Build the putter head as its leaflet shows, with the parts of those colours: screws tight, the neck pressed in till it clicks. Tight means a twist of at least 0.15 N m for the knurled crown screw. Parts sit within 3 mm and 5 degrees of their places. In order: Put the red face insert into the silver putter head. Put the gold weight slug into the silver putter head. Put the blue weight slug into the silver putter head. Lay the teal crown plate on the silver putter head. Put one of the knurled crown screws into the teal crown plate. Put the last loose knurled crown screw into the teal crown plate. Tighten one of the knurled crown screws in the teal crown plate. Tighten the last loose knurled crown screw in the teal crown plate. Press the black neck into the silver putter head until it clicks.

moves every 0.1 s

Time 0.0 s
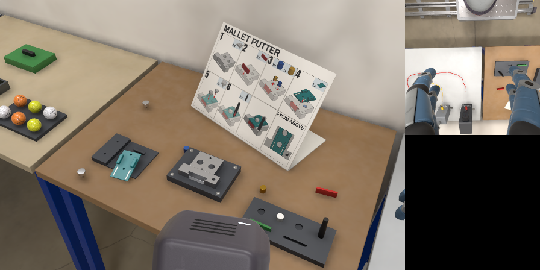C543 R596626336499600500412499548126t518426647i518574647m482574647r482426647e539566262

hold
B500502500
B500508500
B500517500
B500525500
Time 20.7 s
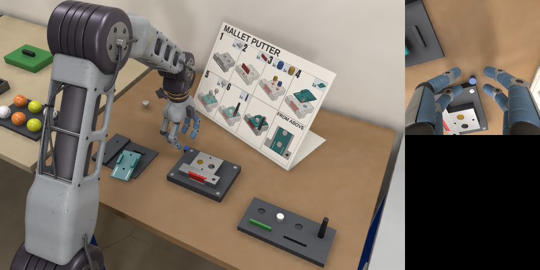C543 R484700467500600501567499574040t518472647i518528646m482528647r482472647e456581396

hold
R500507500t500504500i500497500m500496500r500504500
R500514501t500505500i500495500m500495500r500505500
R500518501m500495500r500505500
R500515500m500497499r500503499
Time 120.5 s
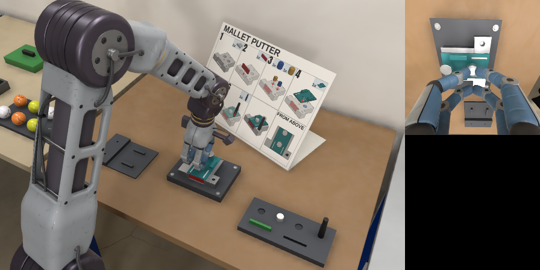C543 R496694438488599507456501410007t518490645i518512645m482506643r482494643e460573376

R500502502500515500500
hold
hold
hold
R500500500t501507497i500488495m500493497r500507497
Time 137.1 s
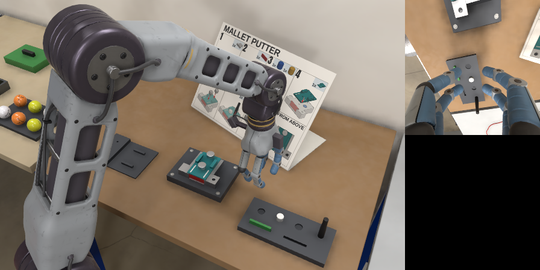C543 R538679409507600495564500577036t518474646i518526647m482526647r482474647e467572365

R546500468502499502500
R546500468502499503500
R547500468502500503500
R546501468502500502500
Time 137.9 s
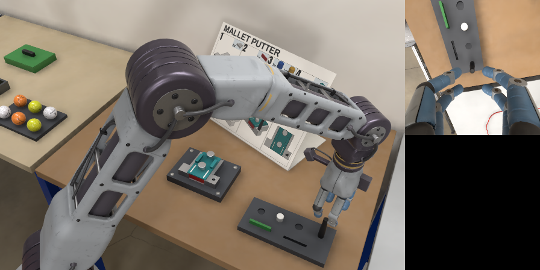C543 R574682384499600501562499578036t518474646i518526647m482526647r482474647e491582359

R507511496
R502504499
hold
hold
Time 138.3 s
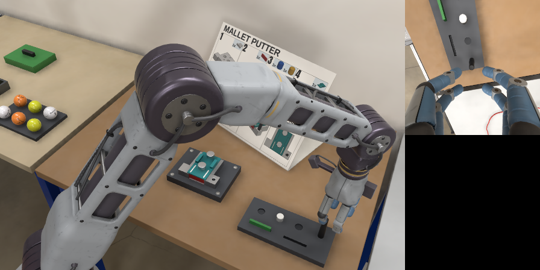C543 R575684383500600501562499578036t518474646i518526647m482526647r482474647e493583359

R500507500t500501500i500498500m500498500r500502500
R500515499t500505500i500495500m500495500r500505500
R499521499
R499521500i500495499m500495499r500505499
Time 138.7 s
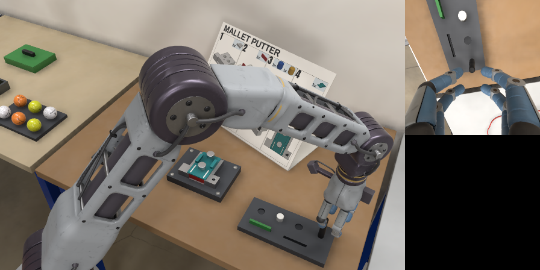C543 R575689383500600501562499578029t518478646i518522647m482523647r482477647e495585360

R500520501t500512496i500482494m500482494r500518494
R500517500t500501500i500500501m500499500r500501500
R500510500t500498501i500504501m500503501r500497501
hold
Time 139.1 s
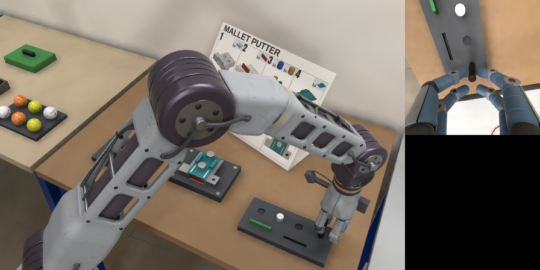C543 R575696383500600501562499578020t518481646i518517646m482517645r482483645e497587360

hold
Ri500501500
Rt500502500i500499500m500499500r500501500
R500501500t500505500i500496500m500496500r500504500
Rt500505500i500496500
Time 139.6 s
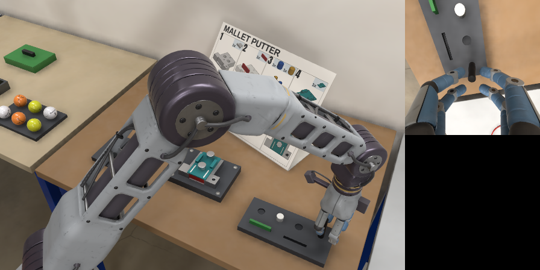C543 R575696383500600501562499578025t518480647i518521646m482520646r482480646e497587360

Rt500505500i500496500m500496500r500504500
Rt500505500i500496500m500496500r500504500
Rt500505500i500496500m500496500r500504500
Rt500505500i500496500m500496500r500504500
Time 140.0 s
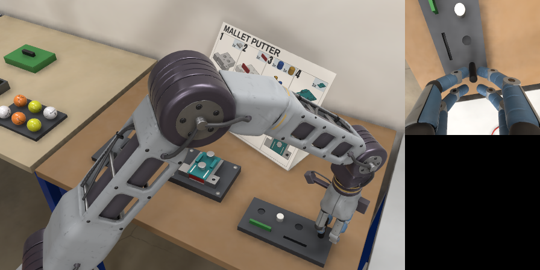C543 R575697383500600501562499578012t518487647i518515646m482515646r482485646e497587360

Ri500495500m500496500r500504500
Rt500501499i500499499m500499500r500501500
R500499500t500508496i500489495m500491496r500509496
R500491500t500515493i500480491m500483492r500517492
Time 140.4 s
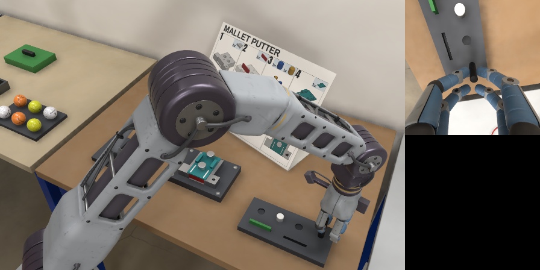C543 R575696383500600501562499578010t518489647i518514646m482511646r482489646e497587360

R498480501t500519491i500474487m500478488r500523488
R490469506r500518490
R481465513i500474487
R468472520m500483491
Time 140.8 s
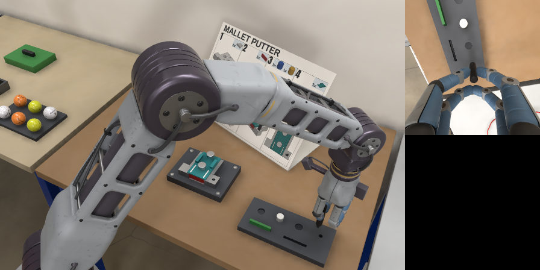C543 R571685386500600501562499578007t518490646i518513646m482505643r482495643e490582360

R459485525
R455494529
R454498529
R454499529
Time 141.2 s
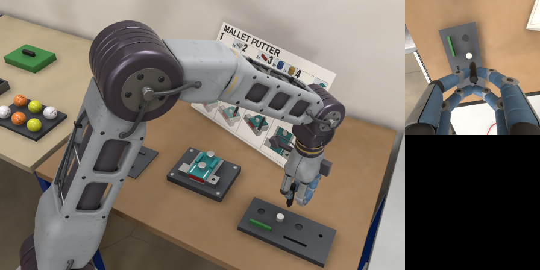C543 R554681397500600501562499578007t518490646i518513646m482505643r482495643e477575362

R453499529
R454500530
R453500530
R454500529
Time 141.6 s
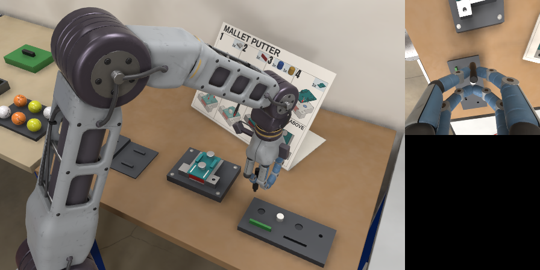C543 R534681409500600500562499578007t518490646i518513646m482505643r482495643e466571364

R454500529
R455502528
R458505526
R471510518
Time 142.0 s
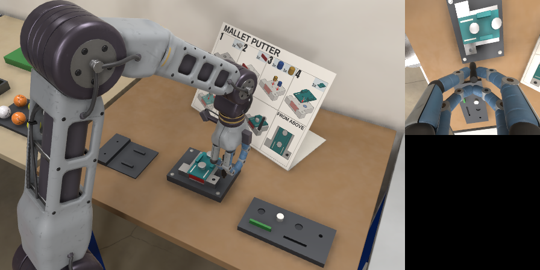C543 R515682421500600500562500578007t518490646i518513646m482505643r482495643e458569365

R484514510
R494510504
hold
hold
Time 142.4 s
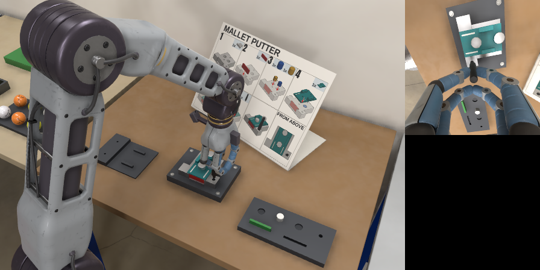C543 R511686424500600500562500578007t518490646i518513646m482505643r482495643e458570367

R500500500
hold
R499502499501500499500
R498504498
R498505499501500499500
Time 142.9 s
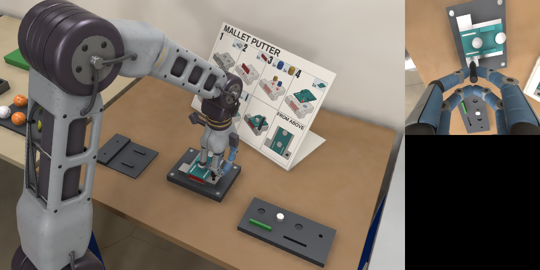C543 R511687423501600502562498578007t518490646i518513646m482505643r482495643e458570367

R500505500
R500505500
R500506500
R500506500
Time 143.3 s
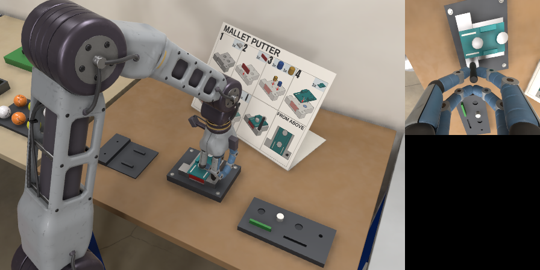C543 R511690423501600502562498578007t518490646i518513646m482505643r482495643e458570368

R500506500
R500505500
R500505500
R500506500
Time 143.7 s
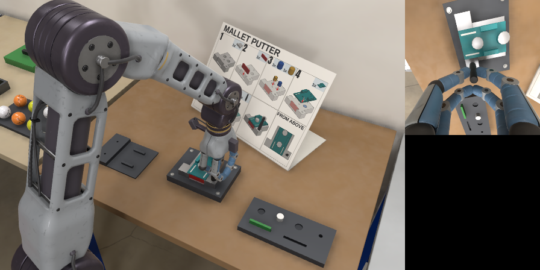C543 R511691424501600502562498578007t518490646i518513646m482505643r482495643e459570369

R500500500
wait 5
Rt500517492i500476489r500516492
Rt500508496i500488495m500492496r500508496
R500500500t500499500i500499500m500499500r500501500
Ri500501500m500501500r500499500
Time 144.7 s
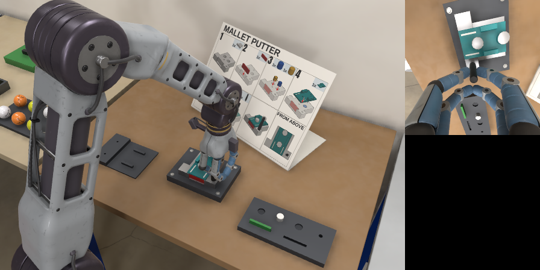C543 R511691424501600502562498578010t518489646i518514646m482506644r482494644e459570368

hold
Rt500499500m500501500r500499500
R500500500i500501500m500501500
Rt500494500i500505500m500505500r500495500
R500498500t500490500i500510500m500511502r500489502
R500491500t500488500i500512500m500515502r500484502
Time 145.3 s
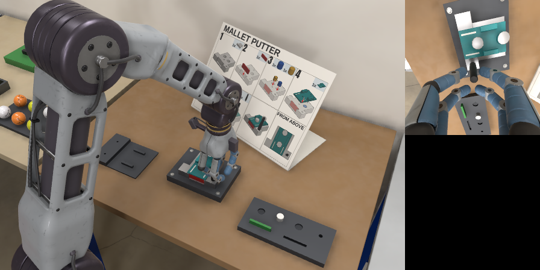C543 R511691423501600502562498578021t518483647i518519646m482512644r482489644e459570368

R500481500t500488500i500512500m500517502r500483502
R500467499t500489500i500512500m500516501r500484501
R498458497t500492500i500508500
R490456489i500504500r500493500
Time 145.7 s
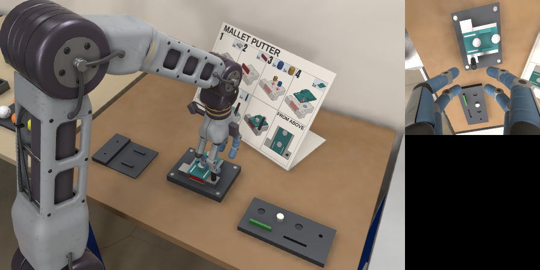C543 R510676422501600502562497578050t518468647i518534646m482531646r482469646e454568363

R481462480i500500501
R473474472i500499500
R470487468
R474494472
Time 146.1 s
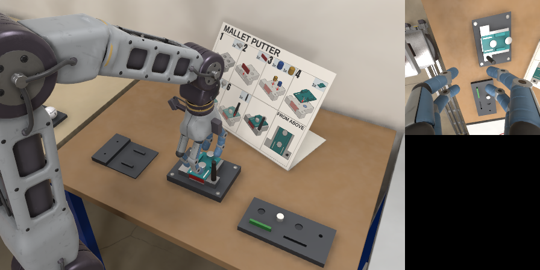C543 R500667412502600502562497578050t518467647i518533647m482532646r482467646e441564349

R482497480
R491499490
hold
hold
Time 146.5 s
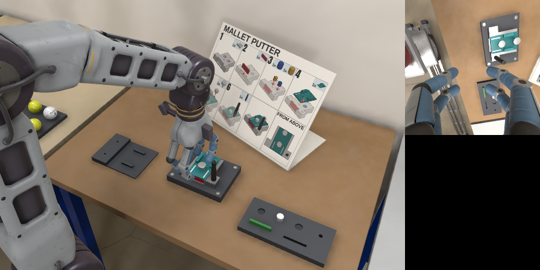C543 R495666407501600502562497578050t518467647i518533646m482532646r482467646e436564343

R500500500
hold
hold
hold
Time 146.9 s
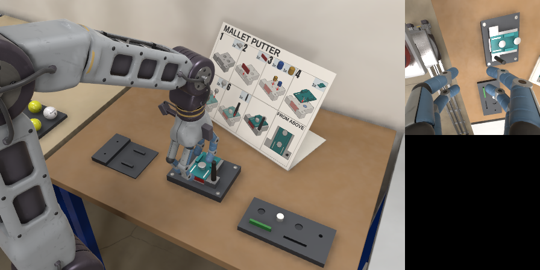C543 R495666407501600502562498578050t518467647i518533646m482532646r482467646e436564344

hold
hold
